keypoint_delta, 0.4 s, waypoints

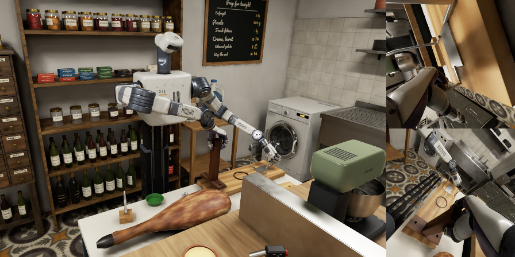R 133 574 1309, 1 100 2, 83 -2 56, 34, tips 16 24 124, 21 73 126, 3 73 125, -12 67 122, -27 69 109. L 566 781 1538, 82 58 -6, 21 -20 96, 39, tips 15 12 123, 23 -43 61, 5 -40 64, -10 -38 59, -22 -38 54. Base. Camera 841, 1 34 94, 100 -3 0

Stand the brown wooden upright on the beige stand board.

R500504497512500508488501491t501524493i500483496m500491497r500500500l500500500 L500500500499501495501499504t500500500i496502504m500499500r500501500l501500500 B500500500
